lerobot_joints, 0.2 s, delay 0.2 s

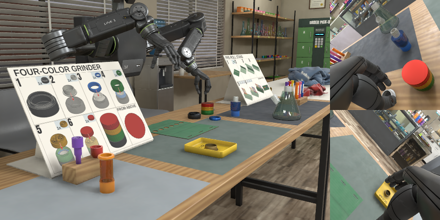R joints 65 82 -44 124 76 -81 39, 456 -341 247, 0 0 -100, 100 0 0, 81, tips 13 -10 103, 18 89 104, 3 89 105, -11 90 102, -24 88 86. L joints 118 34 -132 135 -126 75 -53, 429 139 97, 0 0 -100, -95 -32 0, 17, tips 13 -25 104, 18 -55 106, 3 -55 105, -10 -55 103, -23 -56 92. Torso joints 650. Base. Camera 979 -1460 319, -42 89 -18, 91 42 0
{"right_j1.pos": 65.1, "right_j2.pos": 82.4, "right_j3.pos": -43.8, "right_j4.pos": 123.6, "right_j5.pos": 75.7, "right_j6.pos": -81.0, "right_j7.pos": 39.3, "right_grip.pos": 100, "right_thumb_x.pos": 12.5, "right_thumb_y.pos": -10.3, "right_thumb_z.pos": 103.3, "right_index_x.pos": 17.7, "right_index_y.pos": 89.0, "right_index_z.pos": 104.3, "right_middle_x.pos": 3.3, "right_middle_y.pos": 89.5, "right_middle_z.pos": 105.3, "right_ring_x.pos": -10.5, "right_ring_y.pos": 89.9, "right_ring_z.pos": 102.2, "right_little_x.pos": -23.7, "right_little_y.pos": 87.8, "right_little_z.pos": 85.8, "left_j1.pos": 117.7, "left_j2.pos": 34.0, "left_j3.pos": -132.1, "left_j4.pos": 135.4, "left_j5.pos": -126.4, "left_j6.pos": 75.1, "left_j7.pos": -52.8, "left_grip.pos": 22, "left_thumb_x.pos": 12.5, "left_thumb_y.pos": -24.6, "left_thumb_z.pos": 104.2, "left_index_x.pos": 17.7, "left_index_y.pos": -54.5, "left_index_z.pos": 105.6, "left_middle_x.pos": 3.4, "left_middle_y.pos": -54.7, "left_middle_z.pos": 105.4, "left_ring_x.pos": -10.4, "left_ring_y.pos": -54.6, "left_ring_z.pos": 102.6, "left_little_x.pos": -22.9, "left_little_y.pos": -56.4, "left_little_z.pos": 91.9, "t1.pos": 649.6, "forward.pos": 0.0, "left.pos": 0.0, "turn_left.pos": 0.0}

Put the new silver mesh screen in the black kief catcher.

{"right_j1.pos": 65.1, "right_j2.pos": 82.4, "right_j3.pos": -43.8, "right_j4.pos": 123.6, "right_j5.pos": 75.7, "right_j6.pos": -81.0, "right_j7.pos": 39.3, "right_grip.pos": 100, "right_thumb_x.pos": 12.5, "right_thumb_y.pos": -10.3, "right_thumb_z.pos": 103.3, "right_index_x.pos": 17.8, "right_index_y.pos": 89.0, "right_index_z.pos": 104.3, "right_middle_x.pos": 3.3, "right_middle_y.pos": 89.5, "right_middle_z.pos": 105.3, "right_ring_x.pos": -10.6, "right_ring_y.pos": 89.9, "right_ring_z.pos": 102.2, "right_little_x.pos": -23.7, "right_little_y.pos": 87.8, "right_little_z.pos": 85.8, "left_j1.pos": 114.8, "left_j2.pos": 38.8, "left_j3.pos": -136.6, "left_j4.pos": 131.7, "left_j5.pos": -131.2, "left_j6.pos": 73.5, "left_j7.pos": -52.9, "left_grip.pos": 61, "left_thumb_x.pos": 12.5, "left_thumb_y.pos": -6.6, "left_thumb_z.pos": 104.3, "left_index_x.pos": 17.7, "left_index_y.pos": -72.1, "left_index_z.pos": 105.6, "left_middle_x.pos": 3.3, "left_middle_y.pos": -72.3, "left_middle_z.pos": 105.4, "left_ring_x.pos": -10.4, "left_ring_y.pos": -71.2, "left_ring_z.pos": 102.6, "left_little_x.pos": -23.0, "left_little_y.pos": -73.0, "left_little_z.pos": 91.4, "t1.pos": 649.6, "forward.pos": 0.1, "left.pos": -0.1, "turn_left.pos": 0.0}
